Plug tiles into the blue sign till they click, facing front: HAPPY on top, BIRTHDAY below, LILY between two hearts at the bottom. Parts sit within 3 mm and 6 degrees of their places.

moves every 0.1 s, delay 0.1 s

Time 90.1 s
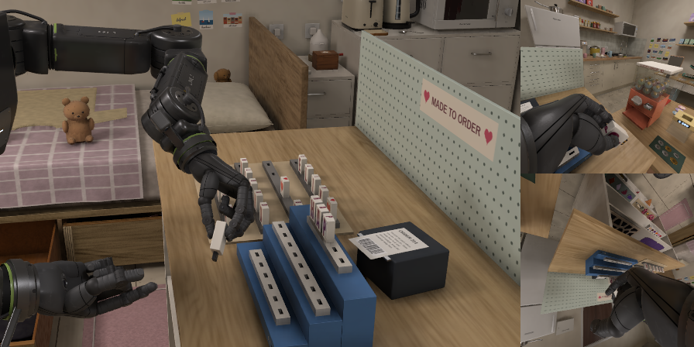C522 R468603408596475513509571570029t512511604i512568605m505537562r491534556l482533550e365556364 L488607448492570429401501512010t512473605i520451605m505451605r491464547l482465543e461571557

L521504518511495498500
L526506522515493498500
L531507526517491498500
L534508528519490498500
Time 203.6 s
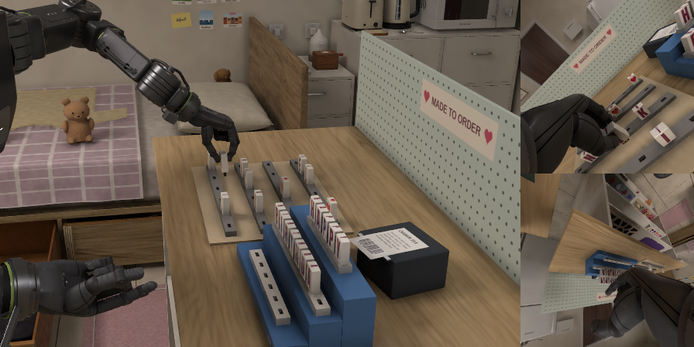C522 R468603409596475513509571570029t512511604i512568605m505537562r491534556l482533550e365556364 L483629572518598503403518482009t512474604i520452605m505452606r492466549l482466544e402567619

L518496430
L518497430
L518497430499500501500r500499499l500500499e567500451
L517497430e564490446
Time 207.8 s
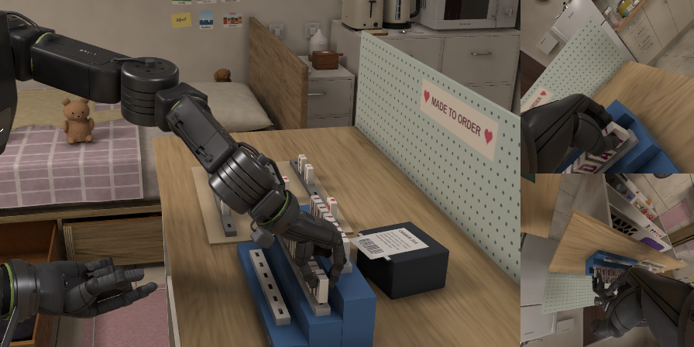C522 R468603408596475513509571570029t512511604i512568605m505537562r491534556l482533550e364556364 L524631458511599507403512481009t512474604i520452605m505452606r492465547l482465543e455577514

hold
hold
L498502501t502475490i497512496m499513493r500500501l501500501
L498506501t505460477i495520490m498520487
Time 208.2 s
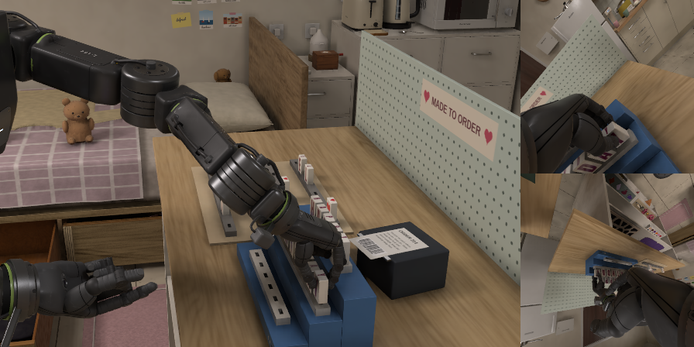C522 R468603408596475513509571570029t512511604i512568605m505537562r491534556l482533550e364556364 L524632458511599507403512481009t512474604i520452605m506453606r491464547l481465542e455578514

L498510502t508453466i494525486m497525482
L499513502t509453466
L499515502i494525486m497526482
L499517502m497526481r500500499
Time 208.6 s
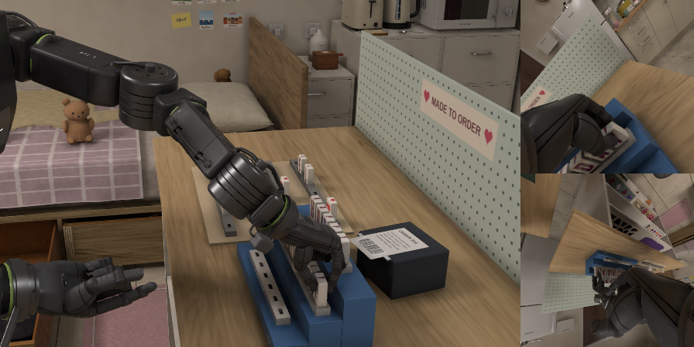C522 R467603408596475513509571570029t512511604i512568605m505537562r491534556l482533550e365556364 L524633458512599507403513481007t511472604i520453605m505452605r491464548l482465543e454579513

L499517502i494526485m498526483l500500499
L500515502
L500509502
L500502502
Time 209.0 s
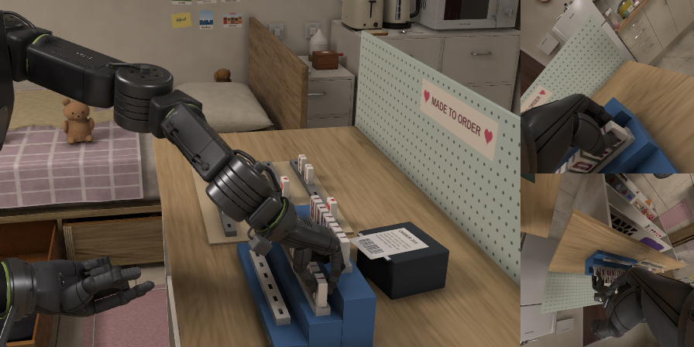C522 R467602408596475513509571570029t512511604i512568605m505537562r491534556l482533550e365557364 L523634457512599507403514481006t511471603i520453606m505452605r491464547l482465543e454579512

L500498502
L500496502
L499495502
hold
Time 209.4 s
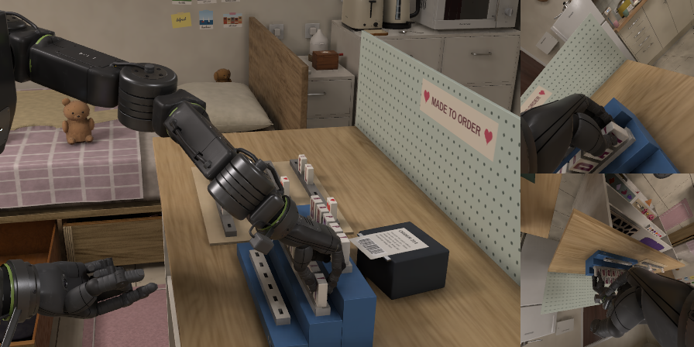C522 R468603408596475513509571570029t512511604i512568605m505537562r491534556l482533550e365557364 L524633457511599507403512481007t511472604i520453606m505452606r492464547l482465542e454579513

L499496502
hold
hold
L499498502t504472488i497514494m499514493
Lt499500500i500501500m500501500
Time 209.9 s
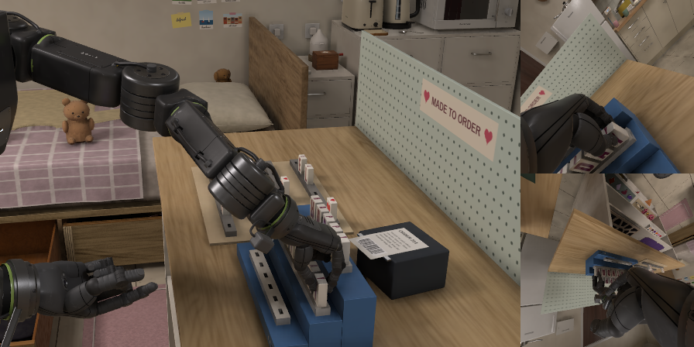C522 R468603408596475513509571570029t512511604i512568605m505537562r491534556l482533550e364556364 L524633458511599507403512481007t511473604i520453605m505453606r492464547l482465542e455579514

L499499502t500501500i500499500m500499500
Lt500501500i500498500m500498500
Lt500500499i500498499m500498499
Lt500501499i500497499m500497499
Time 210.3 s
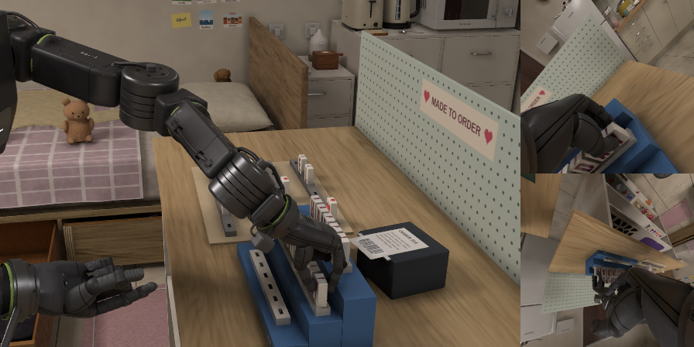C522 R468603408596475513509571570029t512511604i512568605m505537562r491534556l482533550e364556364 L524633458511599507403512480012t511476604i520451606m505451606r492464547l482465542e455579514

Lt501506500i500492500m500492500r500500502l500501503
Li500492500m500492500r500501503
Lt501503501r500502506l500502505
L498496501i500496500l500501503
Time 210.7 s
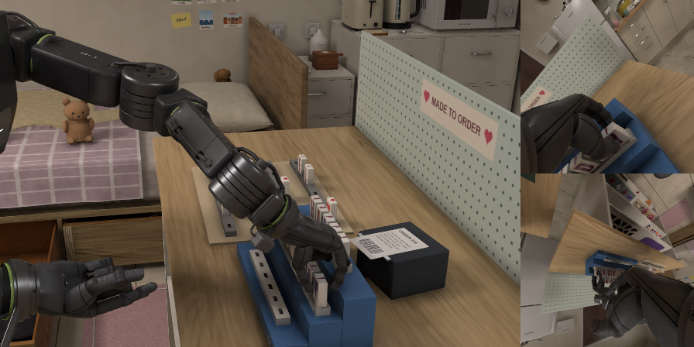C522 R468603408596475513509571570029t512511604i512568605m505537562r491534556l482533550e364556364 L524633458511599507403512480025t512481604i520444605m505443606r492465549l482466545e454579514

L496487502t501504500i500493500m500494499r500500503
L493478505r500500502l501500501e507485512
L490475517m500495500r500500502l501500501
L487478531l501500501
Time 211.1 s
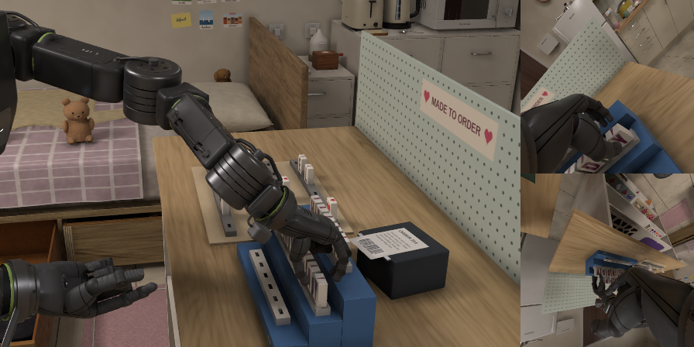C522 R468603408596475513509571570029t512511604i512568605m505537562r491534556l482533550e364556364 L523629458511599507403513481034t512484604i520437605m505437605r492466553l482467548e456577515

L485485548500500500500l500500501e517480559
L483492561r500500501l500500502e514474568
Re502501500 L481497569500500500500e509466569
L479499572500500500500e502460566
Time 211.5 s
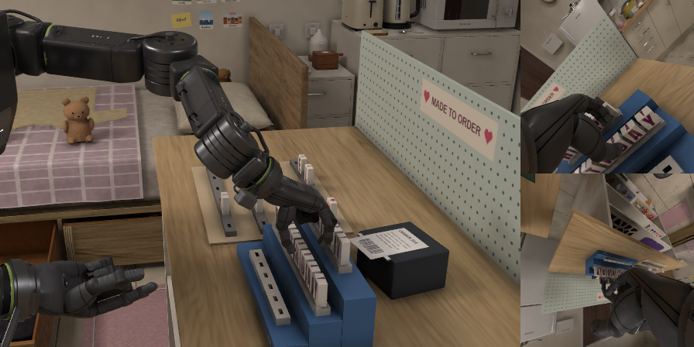C522 R468603408596475513509571570029t512511604i512568605m505537562r491534556l482533550e364556364 L518624474513599507403514481036t513485604i520437605m505436605r492466555l482467549e461570534

L479500572500500500500e496456559
L480500572500500500500e490458558
L480500573e486469558
L480500573500500500500e482482561
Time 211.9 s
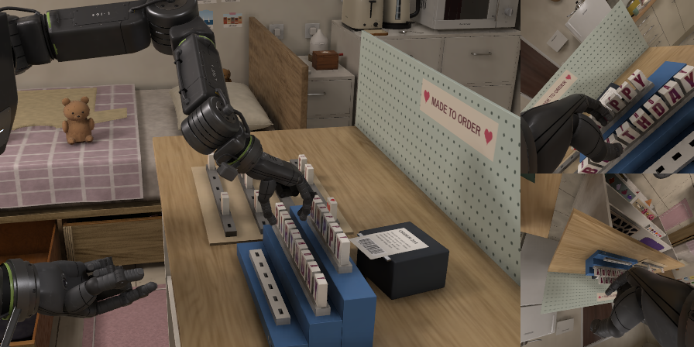C522 R468603408596475513509571570029t512511604i512568605m505537562r491534556l482533550e364556364 L511624497514599506403515482036t513485604i520437605m505436605r492466555l482467550e461556555

L480501573e477491565
L482501572499500500500
L485502572
L490503572500500499500
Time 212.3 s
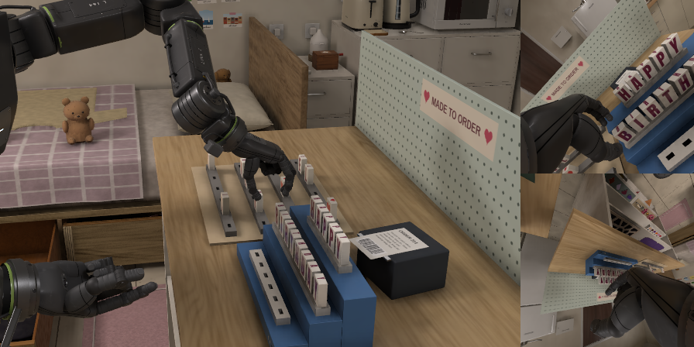C522 R468603408596475513509571570029t512511604i512568605m505537562r491534556l482533550e365556364 L505624522515599505403516482036t513485604i520437605m505436605r492466555l482467550e453551577

L497506572500500499500e460517557
L504509572500500499500e458523552
L510511571500500499500e459526544
L515512570
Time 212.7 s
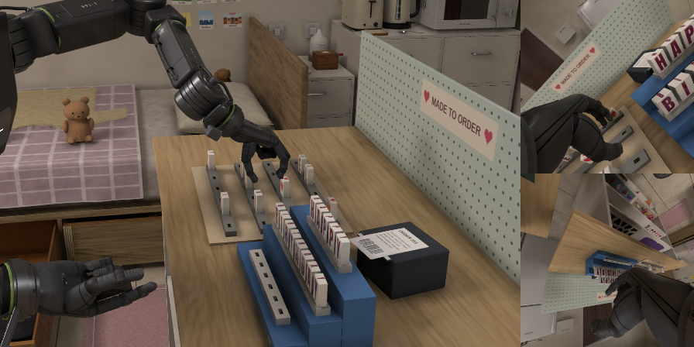C522 R468603409596475513509571570029t512511604i512568605m505537562r491534556l482533550e365556364 L505626546516599505403516482036t513485604i520437605m505436605r492466555l482467550e440556598

L517514569500500498500
L518515567499500498500
L517517561
L514518552500500498500
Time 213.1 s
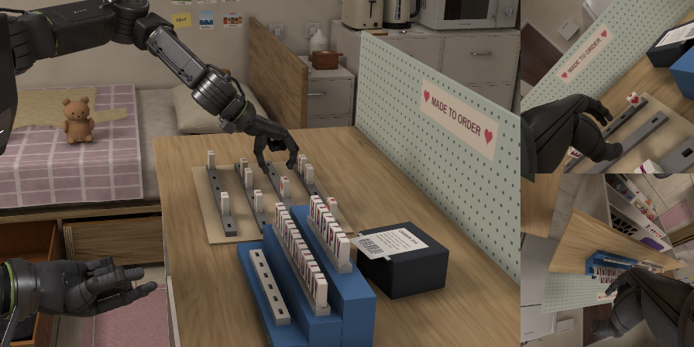C522 R468603409596475513509571570029t512511604i512568605m505537562r491534556l482533550e364556364 L511631569517598504403518482036t513485604i520437605m505436605r492466555l482467550e428562608

L510520539
L506519526
L503513513500500499500
hold
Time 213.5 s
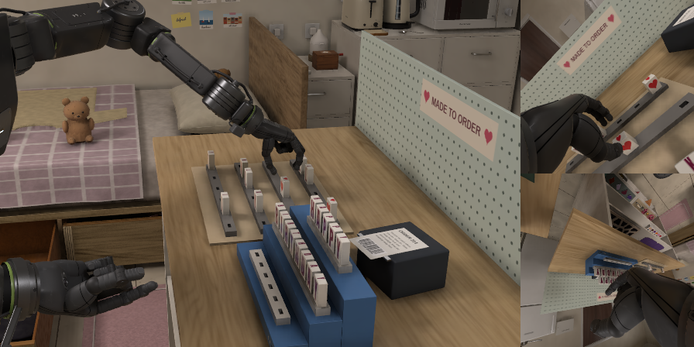C522 R468603409596475513509571570029t512511604i512568605m505537562r491534556l482533550e364556364 L514638582518598504403519482036t513485604i520437605m505436605r492466555l482467550e425565610

hold
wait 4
L499499499
hold
hold
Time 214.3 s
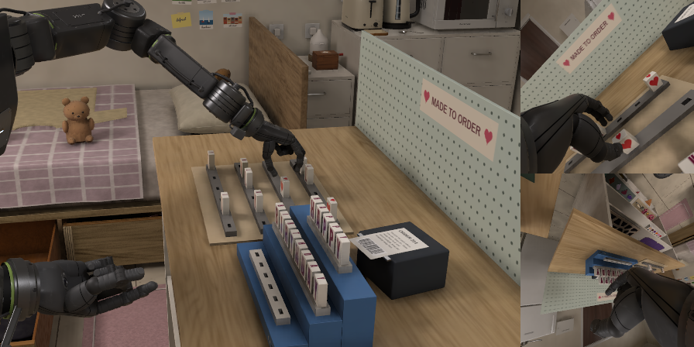C522 R468603409596475513509571570029t512511604i512568605m505537562r491534556l482533550e364556364 L515639583519598504403519482036t513485604i520437605m505436605r492466555l482467550e425566610

hold
L499506500t500496500i500504500m500504500
L500512500t500495500i500505500m500505500
L499517500m500506500
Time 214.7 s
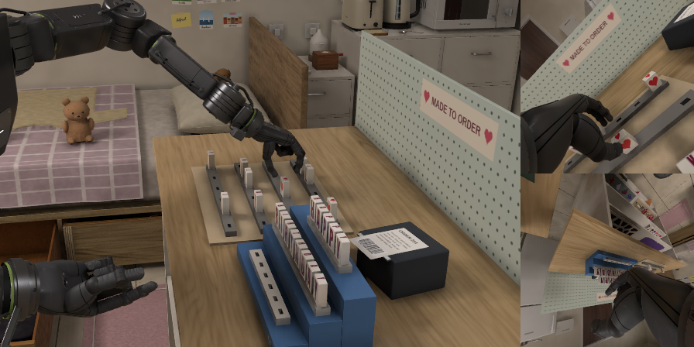C522 R468603409596475513509571570029t512511604i512568605m505537562r491534556l482533550e364556364 L515640582519598504403519482033t513484604i520438605m505438606r492466555l482467550e425566610

L499517500t500496500i500505500m500506500
L499514500t500496500i500505500m500506500
L499509500m500506500
Lt500496500i500505500m500506500
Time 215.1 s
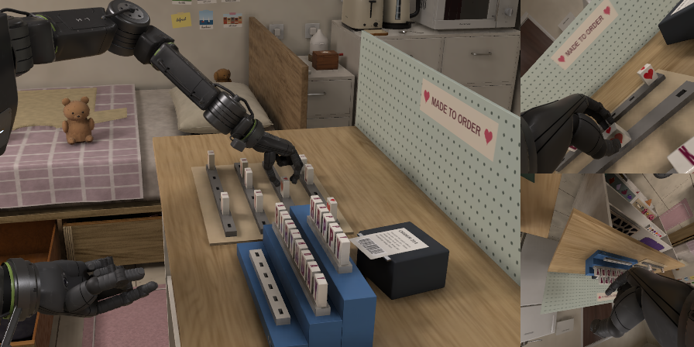C522 R468603409596475513509571570029t512511604i512568605m505537562r491534556l482533550e364556364 L515646582519598504403519482021t513479604i520444605m505445606r492466555l482467550e427569609

Lt500496500i500505500m500506500
L499500500t500496500i500505500m500506500
Lt500496500i500505500m500506500
Lt500501500i500505500m500501499
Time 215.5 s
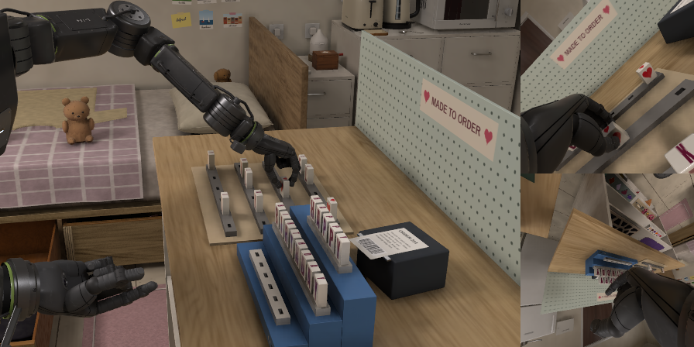C522 R468603409596475513509571570029t512511604i512568605m505537562r491534556l482533550e364556364 L515646582519598504404519482012t513475605i520450605m505451606r492466555l482467550e427569609

Lt500499500i500502500m500502499
Lt500493498i499502499m500504498
Lt501488497i499502499m500506498r500500498l500500498
L499495500t501485496i499504498m499507497l501500498
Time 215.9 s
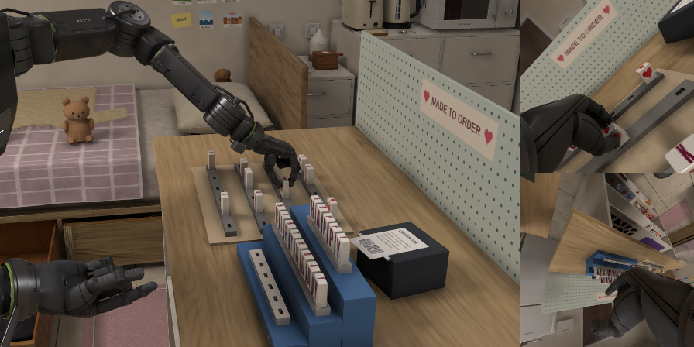C522 R468603409596475513509571570029t512511604i512568605m505537562r491534556l482533550e364556364 L515646582519598504403519482011t513475605i520451605m506452606r492466555l482467550e427569609

L499486500i499505498m499507497r500500497
L499474499i499506498l501500498
L497463495r500500498
L494461486500500501500r500500498l500500498
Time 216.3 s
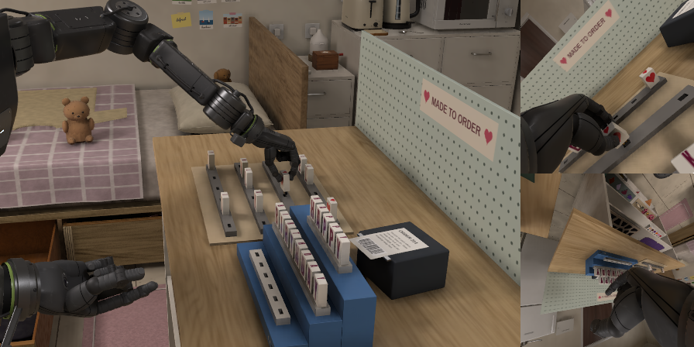C522 R468603409596475513509571570029t512511604i512568605m505537562r491534556l482533550e364556364 L515641582519598504404519482009t513474605i520451605m505452606r492466553l483467548e426568610

L491466475
L487477461499500502500r500500498l500500498
L482489449e514493491
L479496440r500500498l500499498
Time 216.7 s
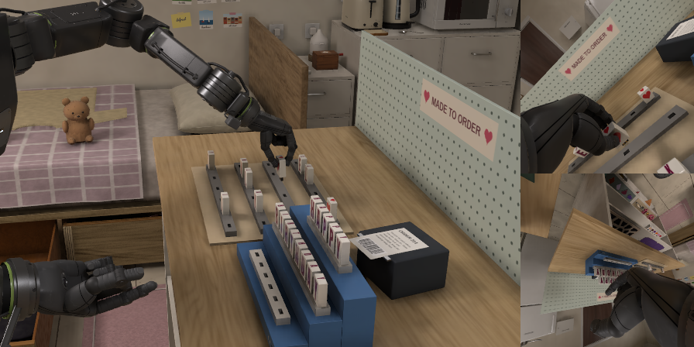C522 R468603409596475513509571570029t512511604i512568605m505537562r491534556l482533550e364556364 L512631573518598503403518482009t513474605i520451605m505452606r492466550l482467546e424565611

L477500436500499501500
L477502434500499502500
L476503434r500499498l500499499e536500469
L477503434e537499466
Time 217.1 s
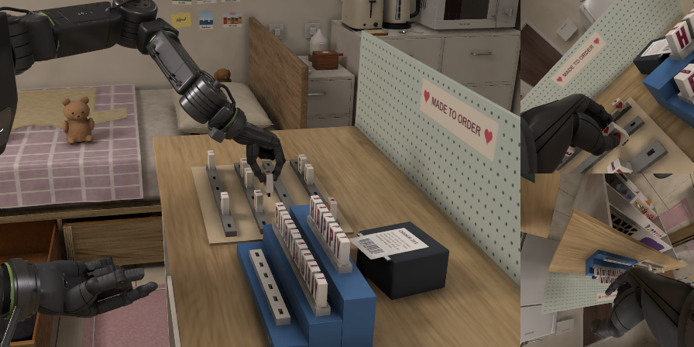C522 R468603409596475513509571570029t512511604i512568605m505537562r491534556l482533550e365556364 L504631551516599504403516481009t513474605i520451605m505452606r492466549l482466544e433564605

L477502435499500502500
L479503434e538498454
L482504435499500502500e539488445
L490506440t500487496r499499499e537480437
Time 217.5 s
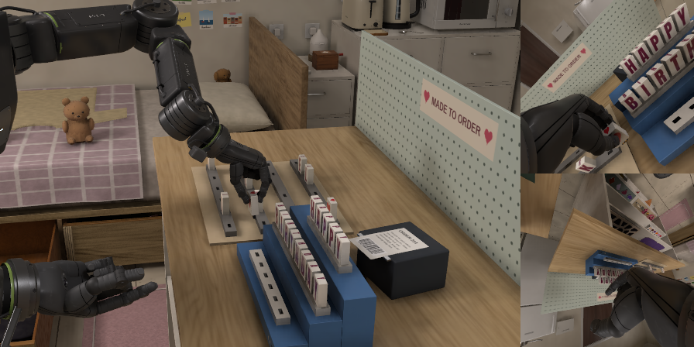C522 R468603409596475513509571570029t512511604i512568605m505537562r491534556l482533550e365556364 L497632528514599503403515481009t513474605i520451605m505452606r492465547l482465543e445564592

L501506449500499501500e530481439
L509507461500499501500e521489451
L513506473e513499466
L512504484
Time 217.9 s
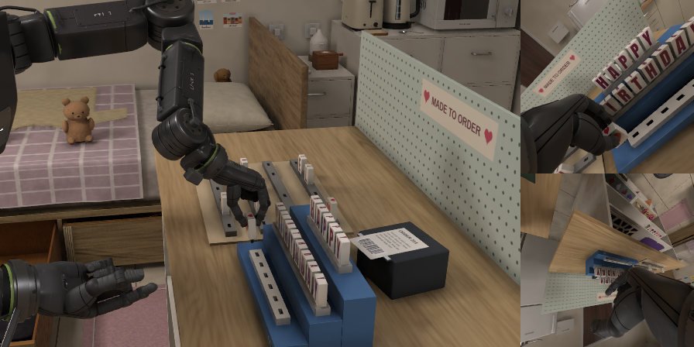C522 R468603408596475513509571570029t512511604i512568605m505537562r491534556l482533550e365556364 L498634511513599503403513480009t513474605i520451605m505452606r491465547l482465543e456558572

hold
hold
hold
hold
hold
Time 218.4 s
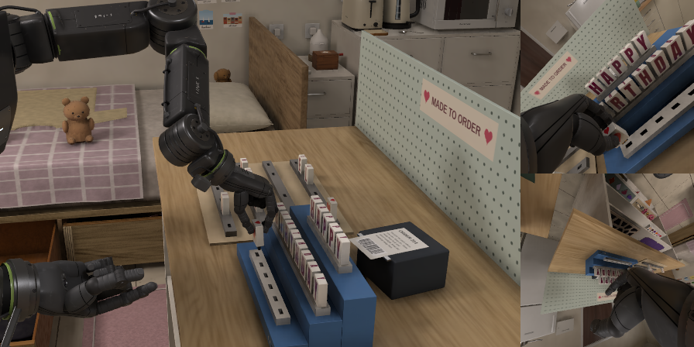C522 R468603408596475513509571570029t512511604i512568605m505537562r491534556l482533550e365556364 L500635508513599503403513480009t513474605i520451605m505452606r491465547l482465543e458559568

hold
L499500503
hold
hold
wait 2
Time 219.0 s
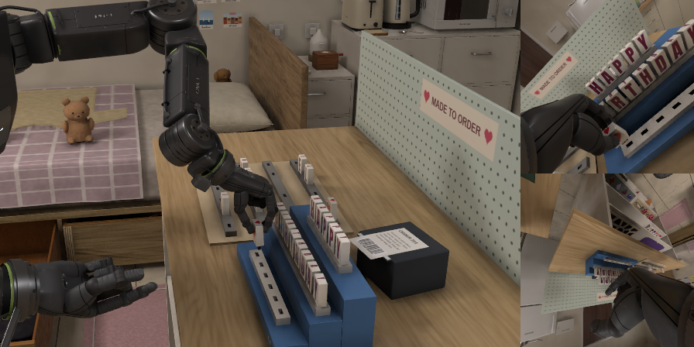C522 R468603408596475513509571570029t512511604i512568605m505537562r491534556l482533550e365556364 L500635508513599503403513480009t513474605i520451605m505452606r491465547l482465543e458559568

L500502501500503503500
L501504500500506506500
L501505500499505506500
L500505501499503504500
L499505501
